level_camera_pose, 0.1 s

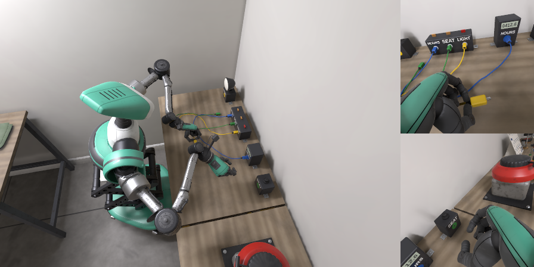R 155 1012 523, 63 70 32, 45 1 -89, 7, tips 18 31 106, 18 63 108, 6 44 74, -10 40 66, -22 39 60. L -37 1132 757, 22 89 -39, -87 0 -49, 0, tips 18 -37 106, 20 -53 108, 6 -44 65, -10 -40 58, -21 -40 52. Base. Camera 1185, 0 81 58, 100 0 0
R539753381563570532545501411007t500500500i500500500m500500500r500500500l500500500 L491783439522589461413500451000t500500500i500500500m500500500r500500500l500500500 B500500500

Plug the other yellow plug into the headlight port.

R539753381563570532545500411007l500499499 L495782454529589466423500436000t501494498i500507496m500499498r500499499l500499499
